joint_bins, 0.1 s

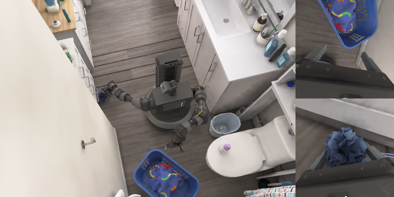R joints -50 40 -121 29 54 -74 -7, -336 -718 49, 27 -80 -53, -84 -47 28, 110. L joints 125 -11 -90 63 -78 29 -7, 523 -135 528, 15 -30 -94, -3 -95 30, 110. Torso joints 33. Camera 854 -358 2559, -38 6 -92, 24 97 -4

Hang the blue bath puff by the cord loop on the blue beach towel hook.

128 128 128 127 127 129 129 254 128 128 128 128 128 128 128 255 128
